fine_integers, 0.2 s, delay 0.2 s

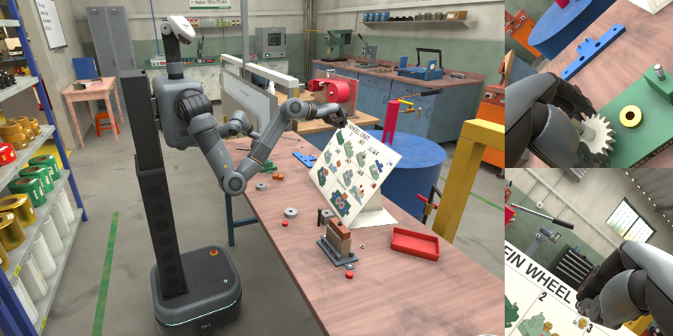R 609 -338 1117, 63 -13 -77, 75 -16 64, 0, tips 17 42 123, 24 53 125, 6 50 124, -13 41 61. L 438 61 869, 1 1 -100, -99 11 -1, 47, tips 17 -13 123, 26 -77 125, 6 -77 124, -14 -43 56. Base. Camera -116 -1242 1485, 32 84 -44, 93 -37 -3
60888,-33812,111721,19725,16013,5751,0,1652,4168,12287,2397,5270,12511,560,5040,12432,-1334,4150,6082,43772,6086,86925,-20817,23309,-53,4683,1702,-1332,12337,2624,-7652,12457,560,-7677,12434,-1359,-4313,5626,0,0,0

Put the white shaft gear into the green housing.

60893,-33814,111762,19722,16035,5729,0,1686,4386,12183,2393,4929,12396,560,4889,12352,-1348,4132,6030,43994,6138,86966,-21359,22828,-35,3156,1917,-3681,11937,2520,-6460,12252,560,-6594,12176,-1339,-4322,5628,5,0,6
